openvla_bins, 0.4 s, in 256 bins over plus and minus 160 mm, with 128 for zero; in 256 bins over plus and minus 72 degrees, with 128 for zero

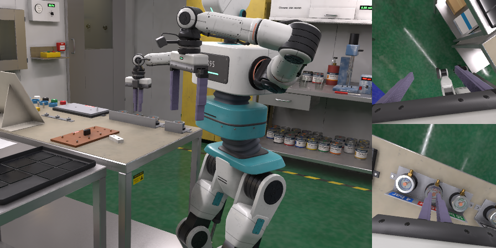R -255 -79 1992, -5 97 25, 96 12 -26, 13. L 1 -38 1092, -5 97 25, -53 -24 82, 128. Base. Camera 512, 5 -97 -25

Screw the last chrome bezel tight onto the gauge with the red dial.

131 92 93 128 128 128 131 128 128 128 128 128 128 255 128 128 128
